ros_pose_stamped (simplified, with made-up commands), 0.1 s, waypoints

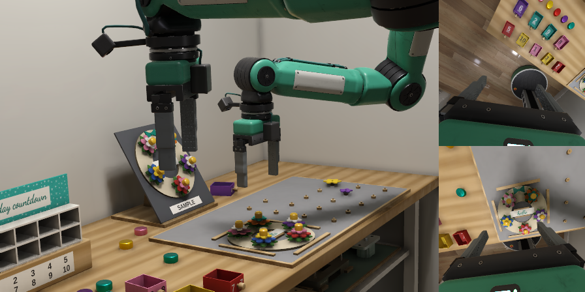R 437 -164 155, 1 0 -100, -42 -91 0, 110. L 466 363 310, 0 0 -100, 0 -100 0, 110. Base. Camera 236 1246 483, 19 -96 -18, -98 -19 -4
right_pose: {position: {x: 0.4373, y: -0.1645, z: 0.1551}, orientation: {x: 0.977, y: -0.213, z: 0.004, w: 0.000}}
right_gripper: {position: 0.1100}
left_pose: {position: {x: 0.4664, y: 0.3631, z: 0.3101}, orientation: {x: 1.000, y: 0.000, z: -0.001, w: 0.001}}
left_gripper: {position: 0.1100}
base: {forward: 0.0000, left: 0.0000, turn_left: 0.000}

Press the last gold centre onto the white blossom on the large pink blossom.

right_pose: {position: {x: 0.4308, y: -0.1612, z: 0.1715}, orientation: {x: 0.977, y: -0.213, z: -0.004, w: 0.001}}
left_pose: {position: {x: 0.4669, y: 0.3623, z: 0.3102}, orientation: {x: 1.000, y: 0.000, z: -0.001, w: 0.000}}
base: {forward: 0.0003, left: -0.0002, turn_left: 0.001}
